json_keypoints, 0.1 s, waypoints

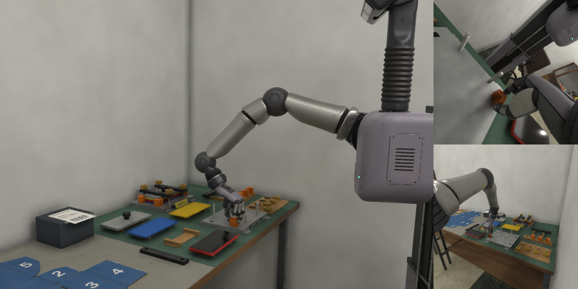R 450 -191 890, -2 0 -100, -93 38 2, 10, tips 13 24 104, 12 55 105, 5 38 53, -9 36 47. Base. Camera 361 1003 1307, 12 -98 -15, -99 -13 2
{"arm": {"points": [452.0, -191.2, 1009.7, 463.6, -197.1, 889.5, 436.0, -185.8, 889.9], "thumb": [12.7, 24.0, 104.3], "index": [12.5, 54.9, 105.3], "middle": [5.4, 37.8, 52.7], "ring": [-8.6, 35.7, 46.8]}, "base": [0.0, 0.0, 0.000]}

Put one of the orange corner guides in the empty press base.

{"arm": {"points": [451.8, -191.6, 1007.2, 459.1, -195.8, 887.1, 440.6, -188.2, 887.4], "thumb": [13.9, 40.8, 98.7], "index": [15.0, 38.9, 99.5], "ring": [-8.5, 34.8, 47.6]}, "base": [-0.1, 0.0, 0.000]}
